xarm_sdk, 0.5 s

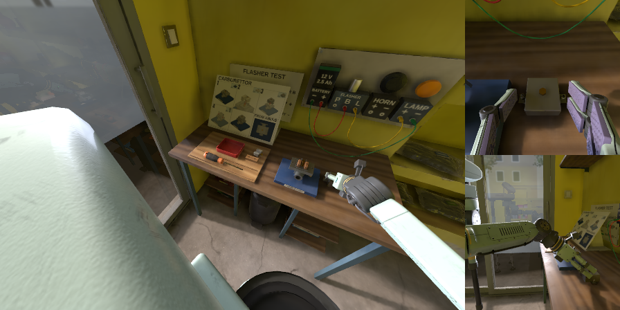R 786 5 854, 74 21 -64, 27 -96 0, 76. Base. Camera 216 56 1351, 52 50 -69, 69 -73 0
arm.set_servo_cartesian([786.2, 4.9, 853.8, -179.6, -50.3, 15.6])
arm.set_gripper_position(536)
base.move(0.0, 0.0, 0.0)

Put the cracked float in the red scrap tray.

arm.set_servo_cartesian([763.8, 28.6, 950.7, -179.6, -47.1, 15.9])
arm.set_gripper_position(366)
